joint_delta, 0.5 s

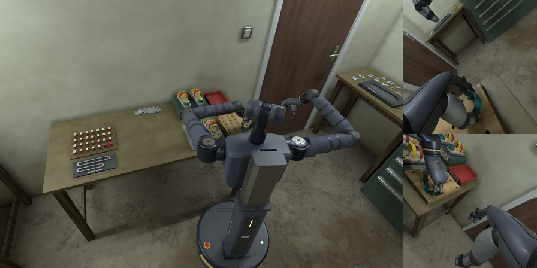R joints 84 83 -64 116 99 -72 -1, 461 -331 169, 0 0 -100, 82 57 0, 82, tips 15 -2 124, 24 95 125, 6 95 125, -10 41 66, -21 39 59. L joints 81 19 -86 98 78 -56 7, 480 -91 27, 0 0 -100, -29 96 1, 40, tips 16 -18 124, 24 -72 125, 7 -75 125, -10 -40 62, -21 -39 56. Torso joints 593. Base. Camera -714 337 1143, 71 -7 -70, -6 -100 4

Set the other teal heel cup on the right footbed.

R501499500501499499502499t500500500i500500500m500500500r500500500l500500500 L551571540571567454498485t500491499i499502500m500507499r500500496l500500497 B500500500
